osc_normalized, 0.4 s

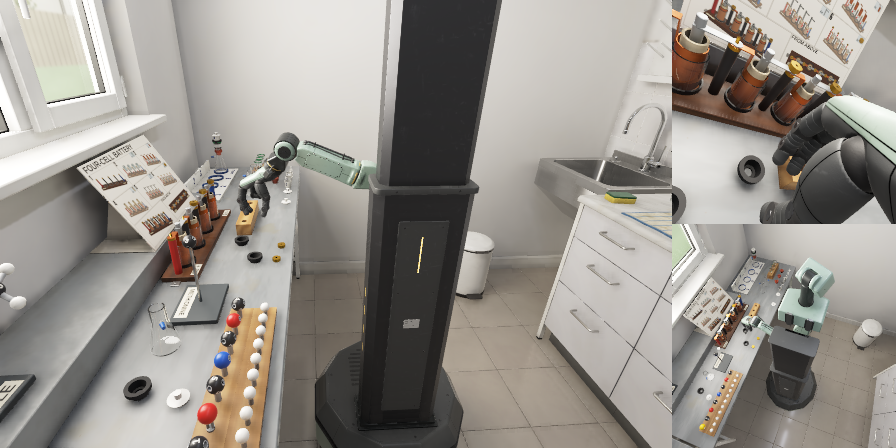R 154 476 139, 2 1 -100, 44 90 1, 42, tips 19 26 149, 31 87 150, 8 87 150, -13 48 79. Base. Camera -968 273 627, 90 -6 -44, -6 -100 1

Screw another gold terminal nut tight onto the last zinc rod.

[-0.072, -0.390, -0.344, -0.012, 0.018, 0.135, 0.27, 0.000, 0.000, 0.000, 0.000, 0.000, 0.000, 0.000, 0.000, 0.000, 0.000, 0.000, 0.000, 0.000, 0.000, 0.000]
